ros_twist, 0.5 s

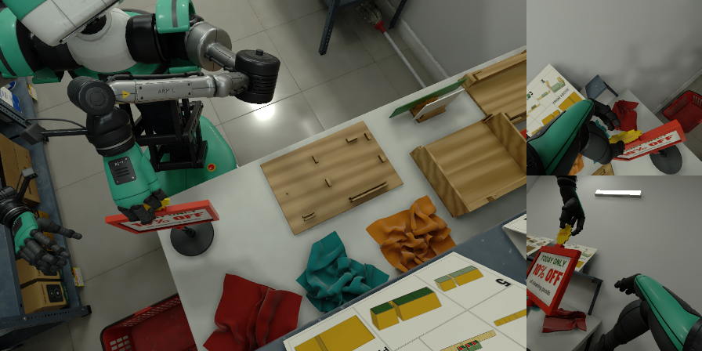R 562 -95 1044, 42 74 -52, 54 26 80, 96, tips 15 -12 123, 21 106 124, 4 106 125, -13 107 122, -28 104 102. L 521 149 1226, 3 1 -100, -98 -21 -3, 25, tips 15 -27 124, 24 -67 125, 7 -67 125, -9 -40 66, -21 -39 60. Base. Camera 687 364 1791, -33 3 -94, 9 100 0

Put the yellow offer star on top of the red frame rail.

right_twist: {linear: {x: 0.000, y: 0.000, z: 0.000}, angular: {x: 0.00, y: 0.00, z: 0.00}}
right_gripper: {position: 0.096}
right_thumb: {thumb_x: 0.000, thumb_y: 0.000, thumb_z: 0.000}
right_index: {index_x: 0.000, index_y: 0.000, index_z: 0.000}
right_middle: {middle_x: 0.000, middle_y: 0.000, middle_z: 0.000}
right_ring: {ring_x: 0.000, ring_y: 0.000, ring_z: 0.000}
right_little: {little_x: 0.000, little_y: 0.000, little_z: 0.000}
left_twist: {linear: {x: -0.012, y: 0.015, z: 0.119}, angular: {x: 0.00, y: 0.00, z: 0.00}}
left_gripper: {position: 0.025}
left_thumb: {thumb_x: 0.000, thumb_y: 0.000, thumb_z: 0.000}
left_index: {index_x: 0.000, index_y: 0.000, index_z: 0.000}
left_middle: {middle_x: 0.000, middle_y: 0.000, middle_z: 0.000}
left_ring: {ring_x: 0.000, ring_y: 0.000, ring_z: 0.000}
left_little: {little_x: 0.000, little_y: 0.000, little_z: 0.000}
cmd_vel: {linear: {x: 0.000, y: 0.000}, angular: {z: 0.000}}
